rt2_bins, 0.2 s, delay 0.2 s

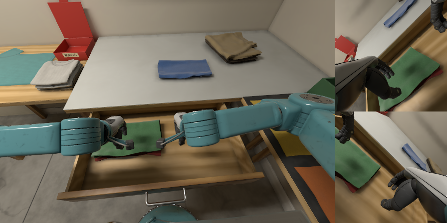R 399 -71 846, -7 0 -100, 100 0 -7, 41, tips 15 19 124, 21 74 125, 4 75 125. L 402 137 845, -7 0 -100, -100 0 7, 40, tips 15 -19 124, 21 -74 126, 4 -75 125. Base. Head -5 52. Camera 170 -6 1288, 61 -5 -79, -9 -100 0

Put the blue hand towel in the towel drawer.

0 128 128 128 128 128 128 148 128 128 128 128 128 128 128 128 128 128 128 128 128 128 128 148 128 128 128 128 128 128 128 128 128 128 104 128 128 128
